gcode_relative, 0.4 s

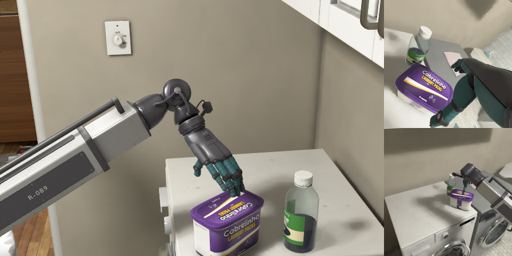R 642 92 188, 5 -2 -100, 60 -80 4, 93, tips 15 -23 116, 21 117 111, 4 118 115, -13 120 110, -28 111 91. Camera 481 -1005 806, 8 92 -39, 99 -10 -2

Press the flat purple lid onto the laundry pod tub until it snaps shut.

G91 G1 X-61.3 Y-21.8 Z20.7
M100 (ring) 0.0 -0.9 0.8
